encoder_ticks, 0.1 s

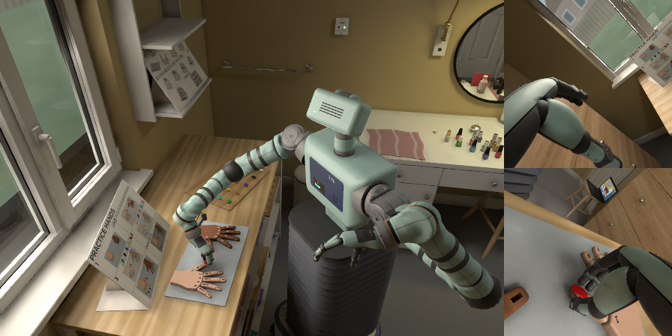R joints 51 38 -43 69 121 -89 -50, 512 -155 809, -1 3 -100, -17 99 3, 19, tips 12 22 105, 18 53 106, 3 54 105. L joints -3 83 61 123 131 -90 37, 355 364 1250, 38 -18 -91, -82 38 -42, 81, tips 13 10 103, 18 -89 104, 3 -90 105. Torso joints 254. Base. Camera 783 802 1930, -37 -73 -58, -88 47 -3
2631,2485,1558,2830,3421,1035,1475,19,12,22,105,18,53,106,3,54,105,2009,2989,2748,3449,3537,1028,2465,81,13,10,103,18,-89,104,3,-90,105,254,0,0,2048

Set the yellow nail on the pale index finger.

2631,2485,1558,2830,3421,1035,1475,20,12,22,105,18,56,106,3,55,105,2009,2989,2747,3449,3537,1028,2465,81,13,10,103,18,-89,104,3,-90,105,254,0,0,2048
